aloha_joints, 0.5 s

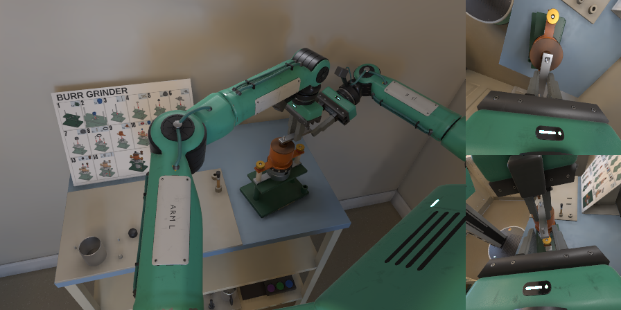R joints 88 39 -85 67 -32 85 -85, 674 -165 247, -30 83 -48, 94 35 1, 36. L joints 102 -3 -93 59 102 -93 -7, 655 -113 244, 1 0 -100, 94 35 1, 17. Torso joints 588. Base. Camera 26 197 841, 69 -15 -71, -18 -98 3
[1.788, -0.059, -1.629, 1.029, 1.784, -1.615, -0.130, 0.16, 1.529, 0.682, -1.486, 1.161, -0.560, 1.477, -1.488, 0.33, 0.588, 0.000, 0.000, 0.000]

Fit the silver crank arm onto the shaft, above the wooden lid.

[1.788, -0.059, -1.628, 1.030, 1.784, -1.615, -0.130, 0.00, 1.523, 0.681, -1.485, 1.174, -0.562, 1.463, -1.485, 0.00, 0.588, 0.000, 0.000, 0.000]
